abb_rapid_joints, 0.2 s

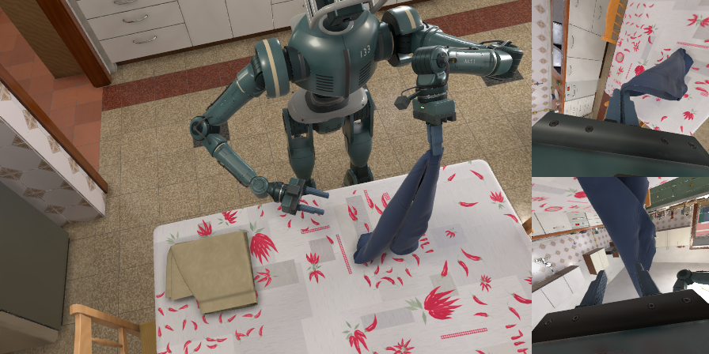R joints -3 54 -22 112 147 -28 -102, 432 -160 245, 53 85 -1, -85 53 -1, 50. L joints 107 28 -67 99 71 -102 -23, 519 92 557, 66 -4 -75, -75 -4 -66, 4. Torso joints 485. Base. Camera 997 -340 1404, -52 2 -85, 22 97 -11
T_ROB_R: MoveAbsJ [-3.0,53.8,-21.7,112.1,146.6,-27.9,-101.8], vmax, fine, tool0;
T_ROB_R: g_MoveTo 49.7;
T_ROB_L: MoveAbsJ [107.3,27.7,-67.2,99.2,71.5,-101.9,-22.8], vmax, fine, tool0;
T_ROB_L: g_MoveTo 3.5;
Set_torso [485.2];
Set_base [0.0,0.0,0.0];

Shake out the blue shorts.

T_ROB_R: MoveAbsJ [-5.4,52.7,-20.6,114.8,144.6,-24.0,-101.3], vmax, fine, tool0;
T_ROB_L: MoveAbsJ [111.2,27.0,-71.7,96.7,74.6,-101.8,-17.6], vmax, fine, tool0;
T_ROB_L: g_MoveTo 5.7;
